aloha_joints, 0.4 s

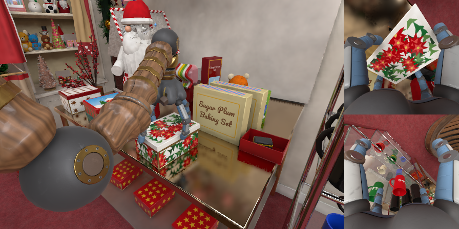R joints -27 101 96 120 83 79 -1, 527 -483 353, 0 0 -100, 0 100 0, 195, tips 0 -110 179, 109 0 179, 0 109 179, -109 0 179. L joints -38 29 56 99 -27 -113 -32, 658 282 97, 1 2 -100, -99 11 0, 195, tips 0 113 178, 77 -1 179, -1 -110 178, -78 -1 179. Torso joints 372. Camera 238 -108 412, 68 59 -42, 65 -76 -2
[-0.658, 0.507, 0.974, 1.723, -0.473, -1.965, -0.561, 1.00, 0.000, 0.113, 0.178, 0.077, -0.001, 0.179, -0.001, -0.110, 0.178, -0.078, -0.001, 0.179, -0.477, 1.767, 1.681, 2.092, 1.456, 1.377, -0.022, 1.00, 0.000, -0.110, 0.179, 0.109, 0.000, 0.179, 0.000, 0.109, 0.179, -0.109, 0.000, 0.179, 0.372]

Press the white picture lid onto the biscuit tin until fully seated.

[-0.644, 0.512, 0.981, 1.696, -0.460, -1.965, -0.566, 0.97, 0.000, 0.113, 0.178, 0.063, -0.005, 0.178, -0.001, -0.102, 0.180, -0.066, -0.004, 0.178, -0.477, 1.768, 1.681, 2.092, 1.455, 1.377, -0.023, 1.00, 0.000, -0.110, 0.179, 0.109, 0.000, 0.179, 0.000, 0.109, 0.179, -0.109, 0.000, 0.179, 0.372]
